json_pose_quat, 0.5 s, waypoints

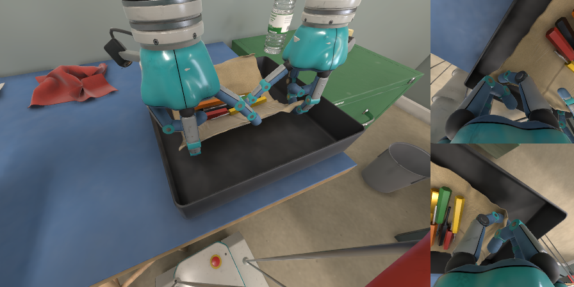R 301 -276 56, -12 0 -99, -95 31 12, 0, tips 0 -5 121, -17 0 79, 0 8 123, -98 0 107. L 294 -68 70, -12 0 -99, 98 -18 -11, 0, tips 0 0 117, -17 0 79, 0 -12 124, -97 0 107. Base. Head -26 52. Camera 145 -33 253, 56 -27 -78, -44 -90 0
{"right": {"position": [0.301, -0.276, 0.056], "rotation": [0.048, 0.588, -0.806, -0.037], "gripper": 0.000, "thumb": [0.000, -0.005, 0.121], "index": [-0.017, 0.000, 0.079], "middle": [0.000, 0.008, 0.123], "ring": [-0.098, 0.000, 0.107]}, "left": {"position": [0.294, -0.068, 0.070], "rotation": [0.037, -0.768, -0.638, 0.045], "gripper": 0.000, "thumb": [0.000, 0.000, 0.117], "index": [-0.017, 0.000, 0.079], "middle": [0.000, -0.012, 0.124], "ring": [-0.097, 0.000, 0.107]}, "base": [0.000, 0.000, 0.000], "head": [-0.450, 0.901]}

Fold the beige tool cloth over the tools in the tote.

{"right": {"position": [0.272, -0.278, 0.056], "rotation": [0.073, 0.591, -0.802, -0.055], "thumb": [0.000, -0.002, 0.119], "index": [-0.017, 0.000, 0.080], "middle": [0.000, 0.002, 0.120], "ring": [-0.098, 0.000, 0.106]}, "left": {"position": [0.267, -0.066, 0.070], "rotation": [0.059, -0.766, -0.637, 0.066], "gripper": 0.001, "thumb": [0.000, -0.001, 0.116], "index": [-0.017, 0.000, 0.080], "middle": [0.000, -0.011, 0.124], "ring": [-0.098, 0.000, 0.106]}, "base": [0.000, 0.000, 0.001]}
